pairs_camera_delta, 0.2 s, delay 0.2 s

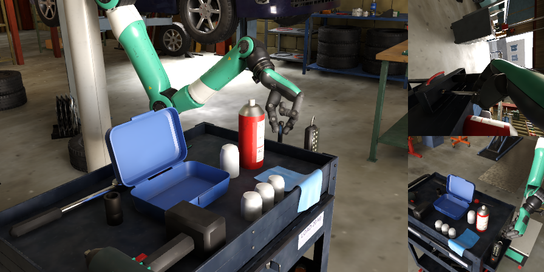R 220 -26 1179, -19 94 -29, 94 10 -32, 0, tips 22 43 153, 27 70 155, 9 54 83. Camera 1476, -3 -93 -37

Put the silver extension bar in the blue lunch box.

position x=-2 y=-65 z=-28 rotation rx=+0.0 ry=+0.0 rz=+0.1 thumb thumb_x=+2 thumb_y=+21 thumb_z=-7 index index_x=+2 index_y=-21 index_z=-8 middle middle_x=+0 middle_y=+1 middle_z=-4
